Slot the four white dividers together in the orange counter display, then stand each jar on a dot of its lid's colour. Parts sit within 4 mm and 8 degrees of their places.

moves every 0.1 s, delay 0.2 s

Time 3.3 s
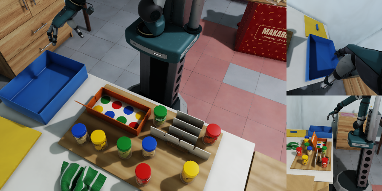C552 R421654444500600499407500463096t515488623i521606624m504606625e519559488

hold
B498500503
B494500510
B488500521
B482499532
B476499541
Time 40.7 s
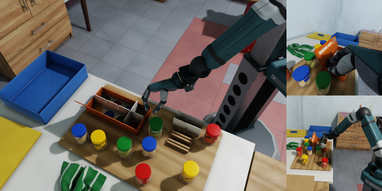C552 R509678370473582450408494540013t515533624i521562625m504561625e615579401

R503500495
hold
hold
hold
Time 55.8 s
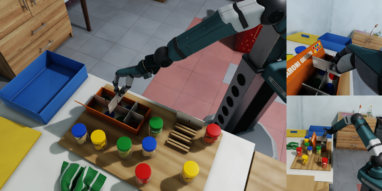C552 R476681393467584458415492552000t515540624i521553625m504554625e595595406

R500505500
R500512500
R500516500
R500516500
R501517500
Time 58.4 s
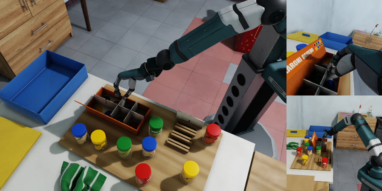C552 R479683392467584458414492551014t515532624i521561625m504561625e596594405

R543496467499495500500
R543498467499494500500
R541500468499494500500
R538501469499494500500
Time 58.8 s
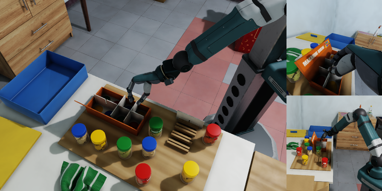C552 R492678382469584455412492546014t515532624i521562625m504561625e606583401

R530500475499495499500
R520500482499497499500
R510501490
R503500496500499500500
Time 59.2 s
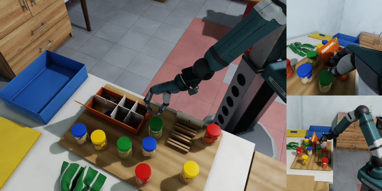C552 R511678368473583452408492538014t515532624i521561625m504561625e614576397

hold
hold
R500500499
hold
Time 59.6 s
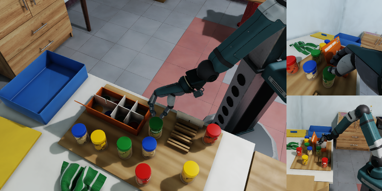C552 R514678365474583451407492537014t515532624i521562625m504561625e615576397

R500500499
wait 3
B499500502
B495500506
B489500511
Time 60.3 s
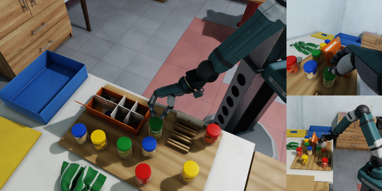C552 R514678365474583451407492537014t515532624i521562625m504561625e615576397

B482500517
B476500522
R500500500 B471499528
R501500499 B467499534
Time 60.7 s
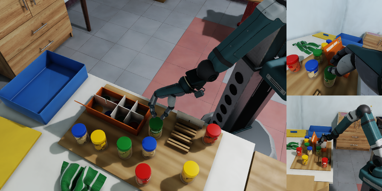C552 R514678364475583450406492534014t515532624i521562625m504561625e615576399

B461499538
B456498542
B452498548
B448498552
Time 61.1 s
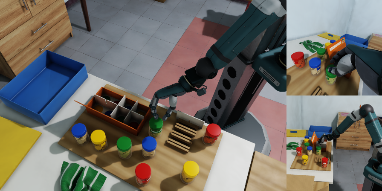C552 R516678363481583448403492524014t515532624i521562625m504561625e612576409

R500500499 B443497556
B440497561
B437496562
B435496565
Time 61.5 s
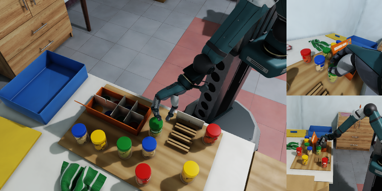C552 R519678362489583445401492508014t515532624i521562625m504561625e606576422

B432496567
R500500500500500500500 B430495569
B429495571
B428495570
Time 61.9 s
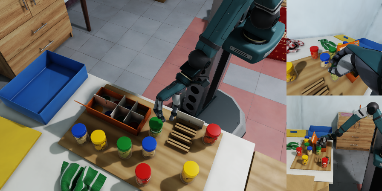C552 R522678362502583444401492485014t515532624i521562625m504561625e596576438

B428495570
B428495571
B429495570
B430495569
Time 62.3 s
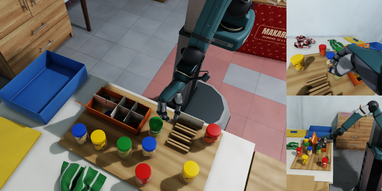C552 R526678362513583446406492466014t515532624i521562625m504561625e581575453

B432495568
B433495565
B436496562
B439496558
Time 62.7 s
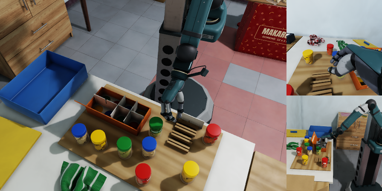C552 R530678363526583450417492444014t515532624i521562625m504561625e564575463

B443496556
B447496552
B451497547
R500500500 B455497542
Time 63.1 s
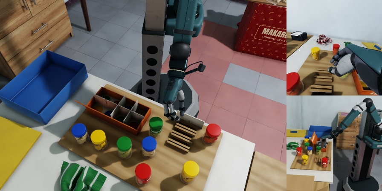C552 R533678364535583456429492430014t515532624i521562625m504561625e547575469

B459498537
R500500500 B464498531
R500500499 B470498526
B476499520
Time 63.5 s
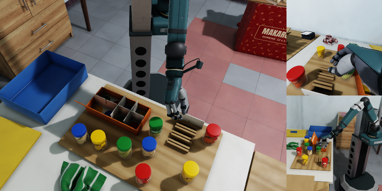C552 R535678366540583461439492421014t515532624i521562625m504561625e534575472

R500500500 B481499513
B487499509
R500500500 B493499505
hold
